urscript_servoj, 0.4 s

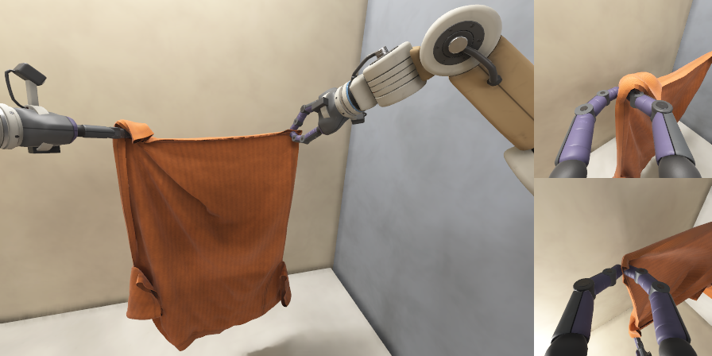R joints 122 35 -69 79 -74 -11 -46, 587 -218 1587, 86 31 -41, -48 17 -86, 0, tips 0 -6 147, 0 8 148. L joints 142 42 -122 95 -16 0 -143, 588 164 1591, 81 -56 -15, -57 -82 0, 0, tips 0 7 147, 0 -10 148. Torso joints 722. Base. Head -14 18. Camera 107 -23 1635, 92 -23 -32, -25 -97 0
servoj([2.1283, 0.6164, -1.1970, 1.3717, -1.2997, -0.1945, -0.7980]) # right
rq_move(255) # right
set_thumb([0.000, -0.006, 0.147]) # right
set_index([0.000, 0.008, 0.148]) # right
servoj([2.4729, 0.7283, -2.1208, 1.6651, -0.2740, -0.0061, -2.5003]) # left
rq_move(255) # left
set_thumb([0.000, 0.007, 0.147]) # left
set_index([0.000, -0.010, 0.148]) # left
set_torso([0.722])
set_base([0.000, 0.000, 0.0000])
set_head([-0.2498, 0.3211])

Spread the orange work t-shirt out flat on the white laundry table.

servoj([2.1249, 0.6179, -1.1963, 1.3786, -1.2988, -0.1984, -0.7935]) # right
set_thumb([0.000, 0.029, 0.120]) # right
set_index([0.000, -0.041, 0.105]) # right
servoj([2.4747, 0.7274, -2.1198, 1.6660, -0.2760, -0.0066, -2.4986]) # left
set_thumb([0.000, -0.030, 0.121]) # left
set_index([0.000, 0.040, 0.106]) # left
